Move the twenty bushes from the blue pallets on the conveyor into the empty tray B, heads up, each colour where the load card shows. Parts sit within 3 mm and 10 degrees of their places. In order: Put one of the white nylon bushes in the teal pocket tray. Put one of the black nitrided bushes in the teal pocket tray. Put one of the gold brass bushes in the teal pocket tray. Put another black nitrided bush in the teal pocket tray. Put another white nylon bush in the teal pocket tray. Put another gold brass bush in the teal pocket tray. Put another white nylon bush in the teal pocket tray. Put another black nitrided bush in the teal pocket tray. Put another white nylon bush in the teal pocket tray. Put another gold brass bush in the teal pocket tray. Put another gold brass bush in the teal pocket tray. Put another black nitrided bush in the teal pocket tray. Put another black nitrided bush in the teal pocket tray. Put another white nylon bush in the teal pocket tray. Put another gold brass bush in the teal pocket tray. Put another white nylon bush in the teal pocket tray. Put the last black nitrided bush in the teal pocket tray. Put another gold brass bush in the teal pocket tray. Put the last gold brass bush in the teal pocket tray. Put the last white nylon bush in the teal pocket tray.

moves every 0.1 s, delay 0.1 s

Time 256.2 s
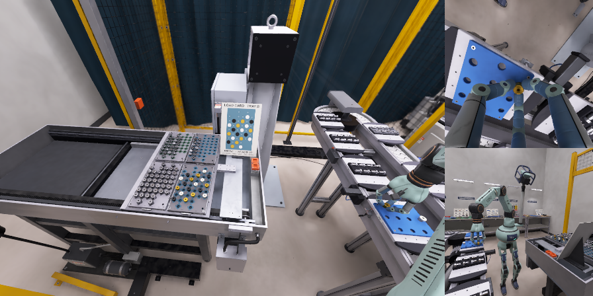C541 R661645332500600500510500600013t500485645i512507645m487507645e602541284

R500499500
R500496500t500519489i477486483m525487483
R500492501t500518490
R500487500500501500500
R499483500i478486484m524488484
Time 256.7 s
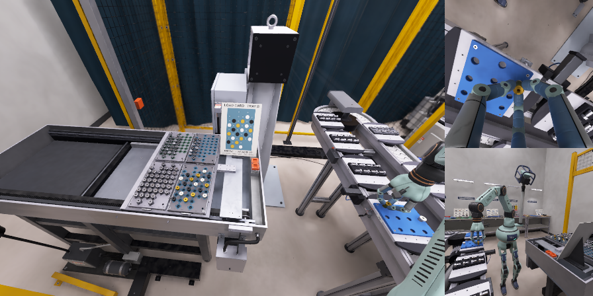C541 R661643332500600500510500599012t500486645i512507645m487507645e601541284

R490480500500499500500
R478481501500498500500
R466485501500497500500
R457489501500495501500t500517490
R451493502500494501500i478486485
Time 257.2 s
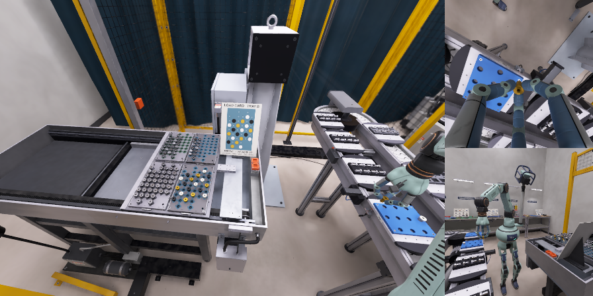C542 R650634332500600500507500600012t500486645i512507645m487507645e594533281

R448495502500494500500
R448496501500493500500i478486484
R447497501499492501500
R447498502499492501500
R447499502500492501500
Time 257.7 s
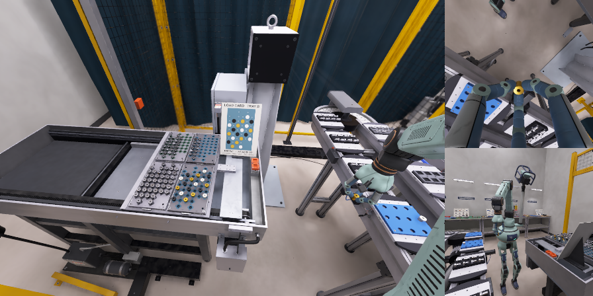C541 R618631333501600500492500600012t500486645i512507645m487507645e575522275

R447500502500491501500
R447500502500491501500
R447501502500491501500
R448501501500490501500
R447501502500490501500
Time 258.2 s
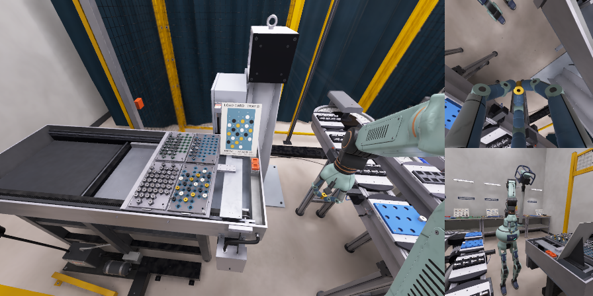C541 R592632335501600500477500597012t500486645i512507645m487507645e565518271

R447502502500490501500
R446503502500489501500t500518490i478485483m525488483
R447503502500489501500
R447503502500490501500
R447503502500490501500
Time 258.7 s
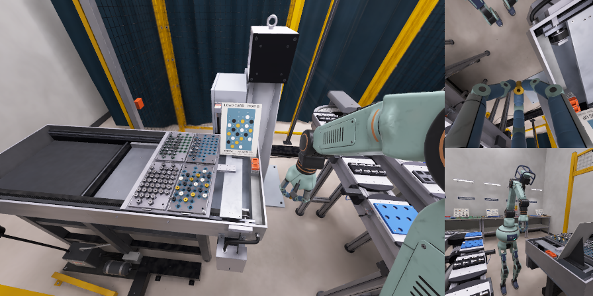C541 R563633336501600500458500591012t500486645i512507645m488507645e556516269

R447503502500489501500
R447504502500489501500
R446504502500490501500
R447504502500490501500
R447504502500490501500
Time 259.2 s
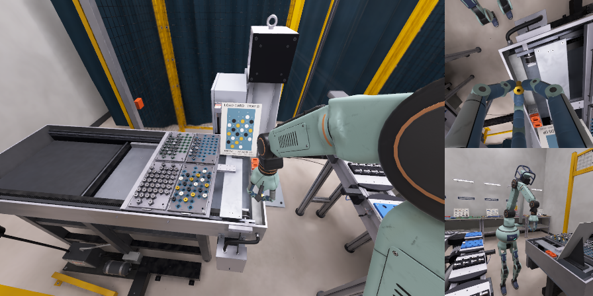C541 R534635337501600500441501581012t500486645i512507645m488507645e547517271

R447505502500490501500
R447505503500490501500
R447505503500490501500
R447505502500491501500
R446506502500491501500
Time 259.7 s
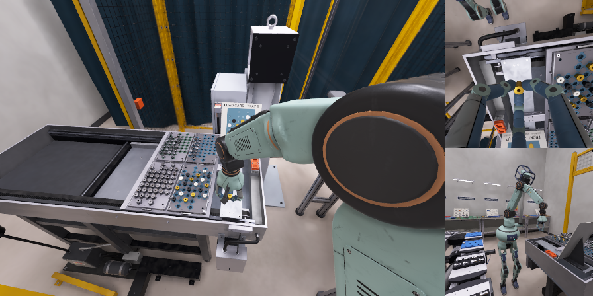C542 R505637338501600500427501568012t500486645i512507645m488507645e537521276

R446506502500492501500
R447506502500492501500
R448507502500493501500
R448507502500494501500
R450508502500494501500
